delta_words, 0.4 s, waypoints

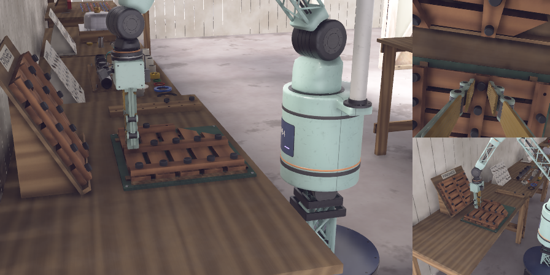R -227 547 1569, 0 100 0, -23 0 97, 35. Base. Camera 613, 0 33 94, 100 1 0

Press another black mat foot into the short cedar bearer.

R right 2 up 21 away 19 tipaway 0 B500500500
